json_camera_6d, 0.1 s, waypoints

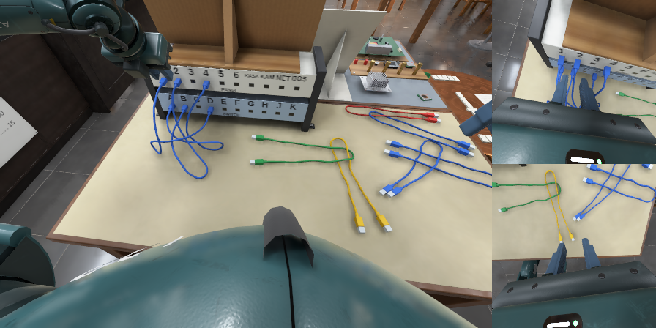R 342 -54 301, -1 47 88, 100 -3 3, 31. L -197 -211 496, 7 3 100, 99 10 -7, 23. Base. Head 8 52. Camera 466, 0 -62 -79
{"right": {"position": [0.342, -0.054, 0.301], "rotation": [-0.036, -0.881, 0.472, 0.999, -0.026, 0.028], "gripper": 0.031}, "left": {"position": [-0.197, -0.211, 0.496], "rotation": [0.101, -0.995, 0.023, 0.992, 0.099, -0.073], "gripper": 0.023}, "base": [0.000, 0.000, 0.000], "head": [0.140, 0.908]}

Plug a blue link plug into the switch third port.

{"right": {"position": [0.341, -0.055, 0.302], "rotation": [-0.038, -0.886, 0.462, 0.999, -0.029, 0.025], "gripper": 0.031}, "left": {"position": [-0.197, -0.211, 0.497], "rotation": [0.101, -0.995, 0.018, 0.992, 0.100, -0.076], "gripper": 0.023}, "base": [-0.001, -0.036, -0.002], "head": [0.137, 0.903]}
